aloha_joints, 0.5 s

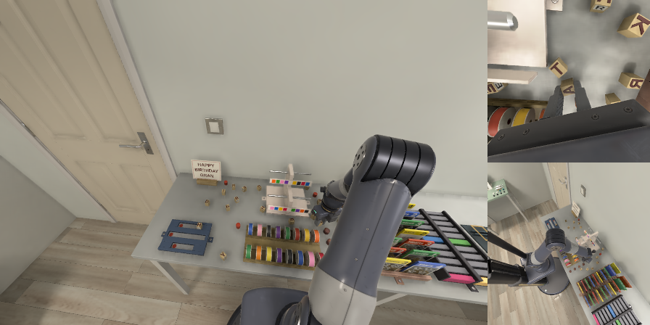R joints 21 45 96 0 39 -41, 453 -153 26, -1 0 -100, 34 -94 0, 22. Torso joints 495. Base. Camera 25 161 730, 76 8 -65, 10 -100 0
[0.370, 0.781, 1.683, -0.006, 0.681, -0.714, 0.20, 0.495, 0.000, 0.000, 0.000]

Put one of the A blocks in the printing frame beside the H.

[0.370, 0.758, 1.682, -0.006, 0.705, -0.714, 0.00, 0.495, 0.000, 0.000, 0.000]
